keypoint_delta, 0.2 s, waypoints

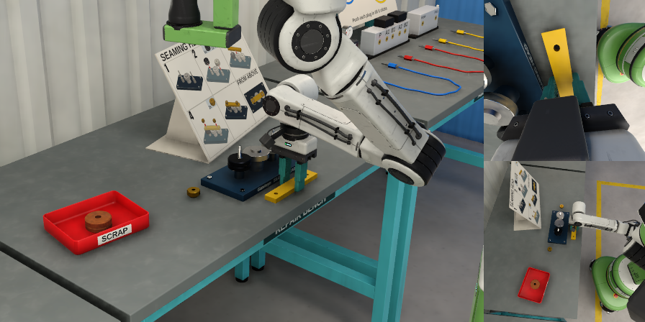R 130 783 1526, -1 100 0, 78 1 -62, 31. Base. Camera 797, 1 43 90, 100 -1 0

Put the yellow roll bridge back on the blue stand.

R500494499507501495493500506
